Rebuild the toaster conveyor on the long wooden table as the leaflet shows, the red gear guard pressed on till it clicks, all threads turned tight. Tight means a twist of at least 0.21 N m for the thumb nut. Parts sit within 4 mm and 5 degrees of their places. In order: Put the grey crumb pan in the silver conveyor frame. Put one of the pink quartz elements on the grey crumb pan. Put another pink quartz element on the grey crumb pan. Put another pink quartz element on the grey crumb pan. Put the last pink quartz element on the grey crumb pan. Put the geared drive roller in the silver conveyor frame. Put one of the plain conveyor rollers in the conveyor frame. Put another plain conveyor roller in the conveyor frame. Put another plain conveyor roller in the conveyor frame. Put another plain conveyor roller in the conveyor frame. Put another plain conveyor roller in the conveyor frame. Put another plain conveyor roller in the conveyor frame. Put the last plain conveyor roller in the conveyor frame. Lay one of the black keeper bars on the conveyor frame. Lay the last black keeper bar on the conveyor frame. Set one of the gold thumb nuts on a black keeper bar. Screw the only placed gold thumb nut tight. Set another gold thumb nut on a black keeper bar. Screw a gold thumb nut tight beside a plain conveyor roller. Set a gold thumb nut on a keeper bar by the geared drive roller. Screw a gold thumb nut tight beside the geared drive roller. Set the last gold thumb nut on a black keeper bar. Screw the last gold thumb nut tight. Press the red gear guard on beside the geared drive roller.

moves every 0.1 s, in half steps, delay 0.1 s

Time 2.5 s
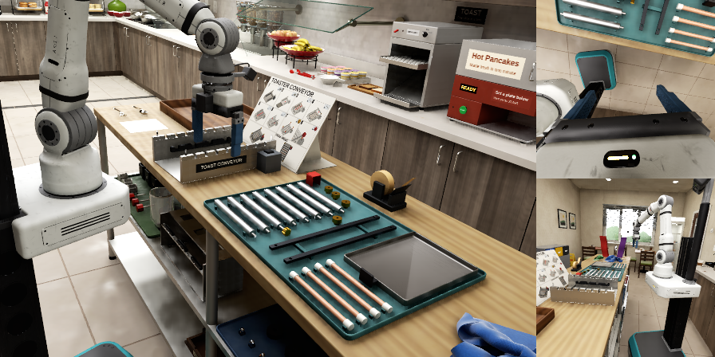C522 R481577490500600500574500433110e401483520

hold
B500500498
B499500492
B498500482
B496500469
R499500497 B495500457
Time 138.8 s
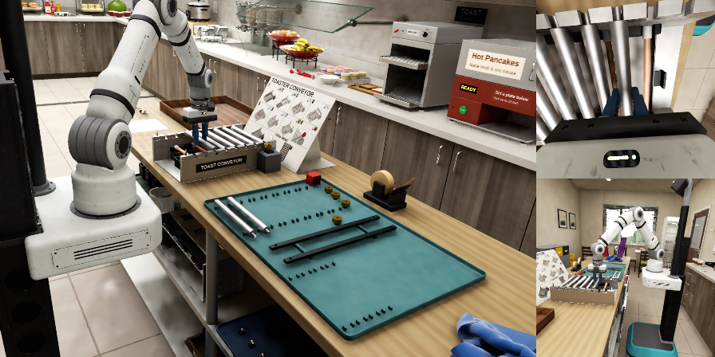C522 R450628639500600500419500441022e432510570

hold
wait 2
R498500499500500500510
hold
hold
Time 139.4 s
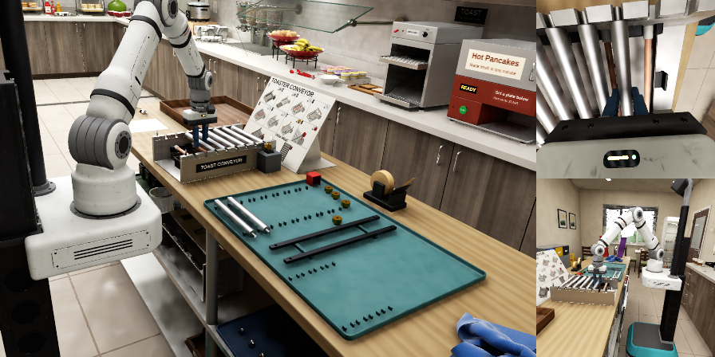C522 R450629639500600500419500441022e432510571

R500500500
hold
hold
hold
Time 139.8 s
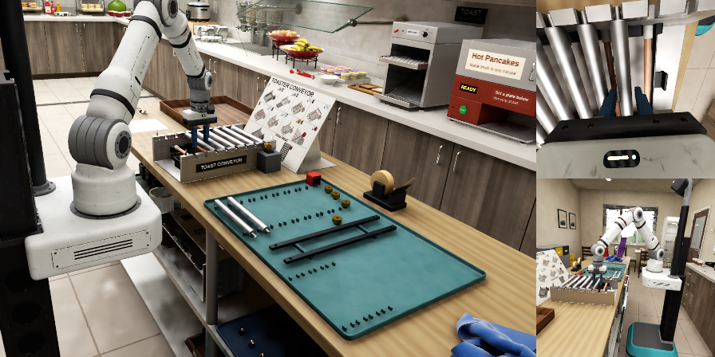C522 R450629639500600500419500441032e432510571

hold
hold
hold
hold
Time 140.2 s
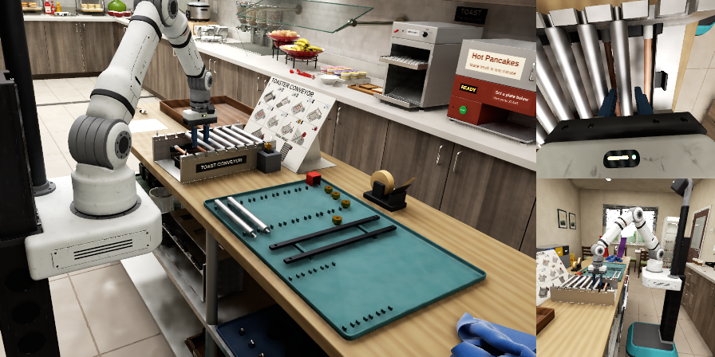C522 R450629639500600500419500441032e432510571

R500474500
R502450496
R511430476500502500500
R522432451500504500500
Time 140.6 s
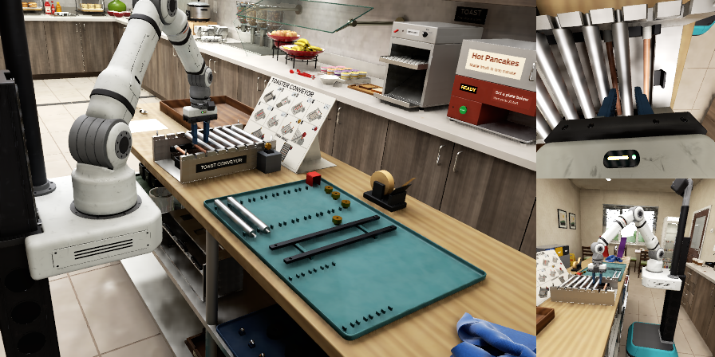C522 R450623639500600500419500441032e431506566

R534450423500506500500
R542476407500506500500
R546496398499506502500
R546506398
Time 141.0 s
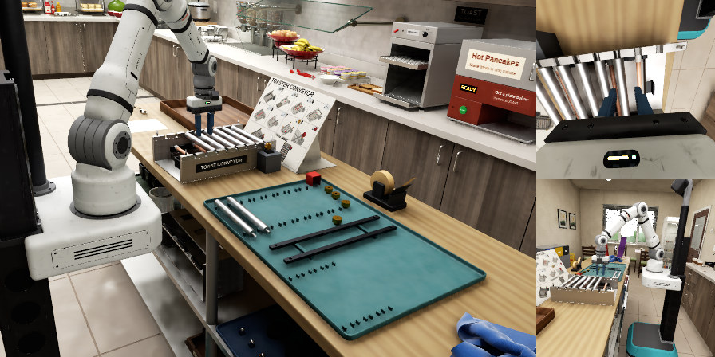C522 R458615623500600501417500444032e433497553

R547514396498504499500
R546520398
R545524400
R545528400
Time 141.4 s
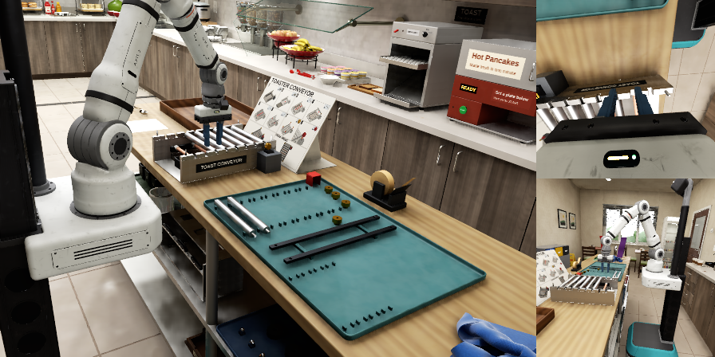C522 R467618603500600500416500446032e437493544

R544532401500502500500
R544534401
R544536401
R544534401
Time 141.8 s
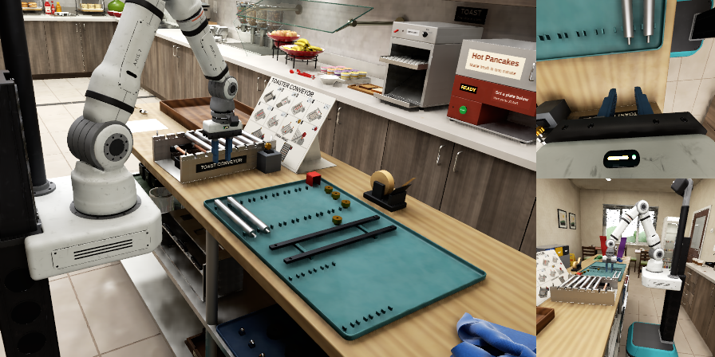C522 R477625583500600501415500447032e443492538

R542532407
R538530414
R529524434
R520516454
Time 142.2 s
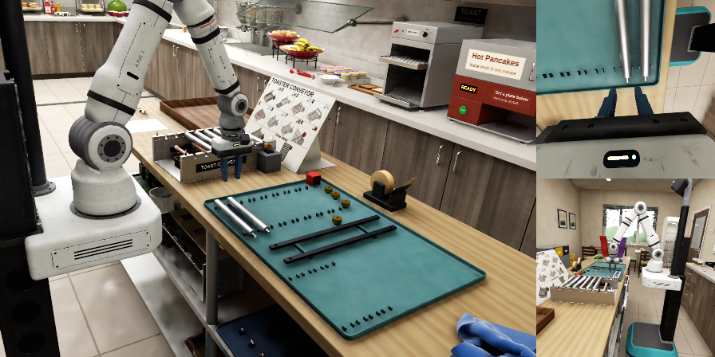C522 R485631565500600501415500447032e450493533

R510508478
hold
hold
R500498500
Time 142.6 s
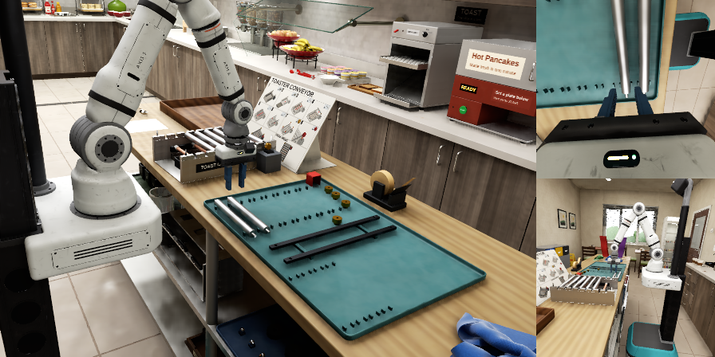C522 R487633561500600500415500447032e451493532

hold
hold
hold
R513508480
R528516458
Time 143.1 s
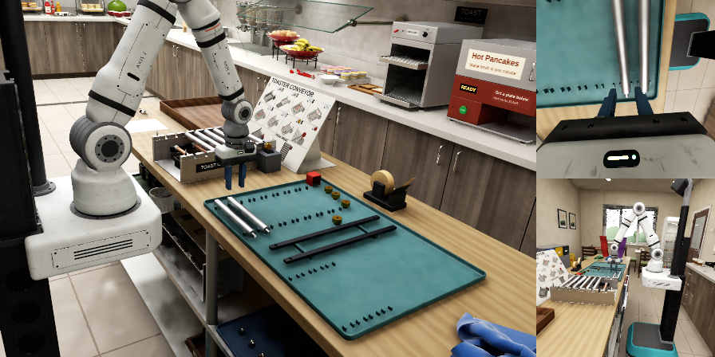C522 R487633561500600500415500447032e451493532

R542528436
R545538428
R539544438
R525546459
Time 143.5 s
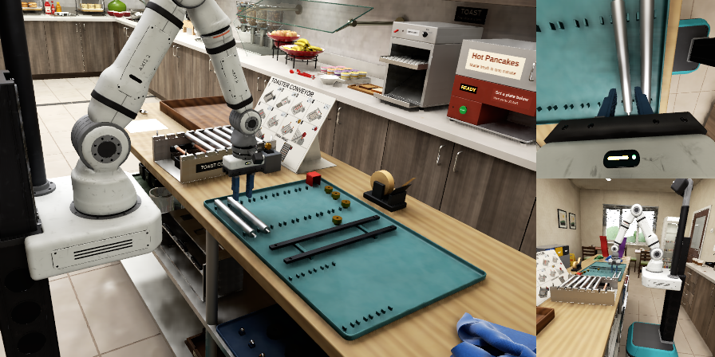C522 R494638550500600501415500447032e459496529

R511546481
R503542493
R501526498
R500510500
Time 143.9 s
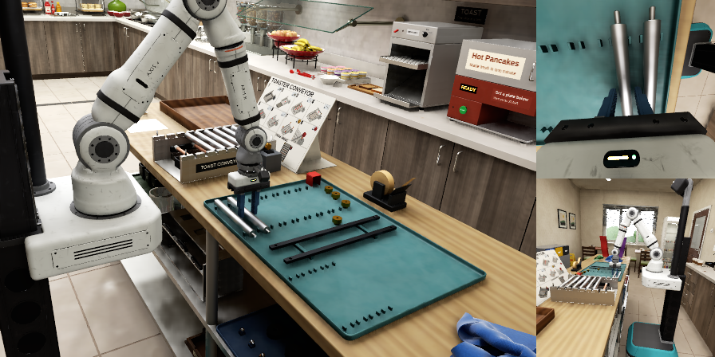C522 R498647544500600500415500447032e468502529

hold
hold
hold
R500500500500500500468
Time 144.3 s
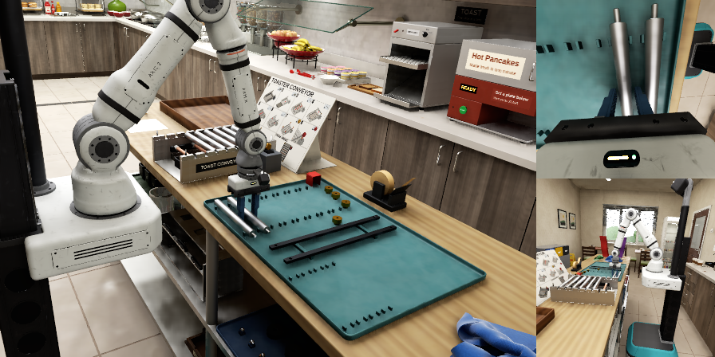C522 R498648545500600500415500447032e469503530

hold
hold
hold
hold
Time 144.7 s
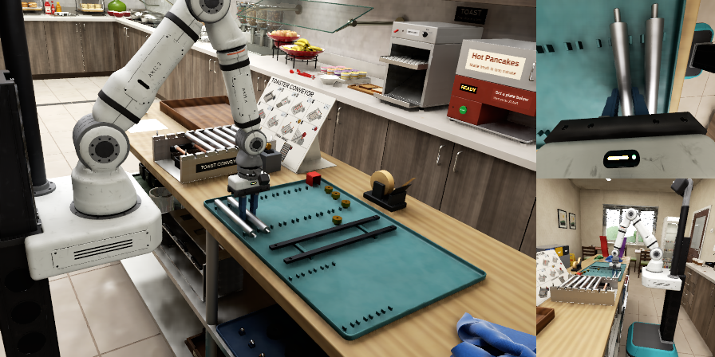C522 R498648545500600500415500447022e469503530

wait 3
R500472500
R499444502
R493414516500498500500
R485404533
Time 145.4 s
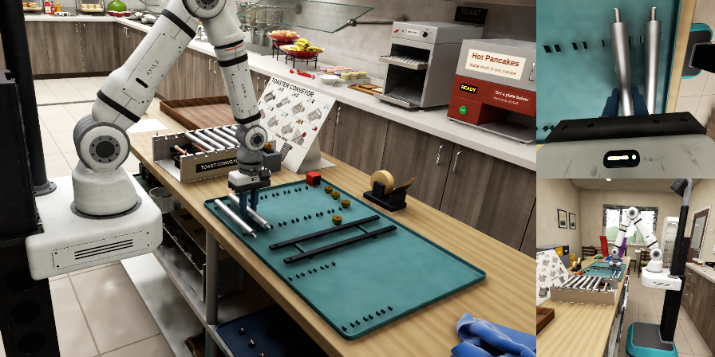C522 R498643545500600500415500447022e465499528

R477408560500496500500
R471422579500494500500
R463438593
R458448598499496502500
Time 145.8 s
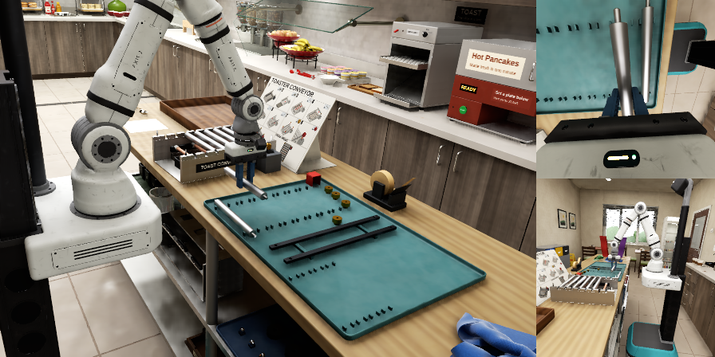C522 R494626555501600500417500444022e449491526

R452458601502496501500
R450466602502496501500
R443478602502496501500
R437486601
